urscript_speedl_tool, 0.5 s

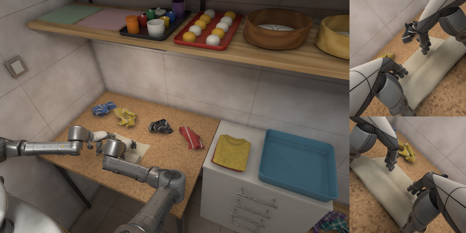R -320 974 710, 0 100 -3, 16 3 99, 104, tips 9 -10 133, 25 113 135, 6 113 135, -12 113 131. L -449 974 768, -2 100 -2, -63 -3 -77, 104, tips 9 10 133, 25 -113 134, 6 -113 135, -12 -113 131. Base. Camera 1806, -4 69 72, 100 5 0

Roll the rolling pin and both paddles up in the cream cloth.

speedl(in_tool([0.006, -0.021, 0.020, 0.00, 0.00, 0.02]), a=5) # right
rq_move(0) # right
set_thumb([0.000, 0.000, 0.000]) # right
set_index([0.000, 0.000, 0.000]) # right
set_middle([0.000, 0.000, 0.000]) # right
set_ring([0.000, 0.000, 0.000]) # right
speedl(in_tool([0.008, 0.022, 0.020, 0.00, 0.00, -0.02]), a=5) # left
rq_move(0) # left
set_thumb([0.000, 0.000, 0.000]) # left
set_index([0.000, 0.000, 0.000]) # left
set_middle([0.000, 0.000, 0.000]) # left
set_ring([0.000, 0.000, 0.000]) # left
set_base([0.000, 0.000, 0.000])
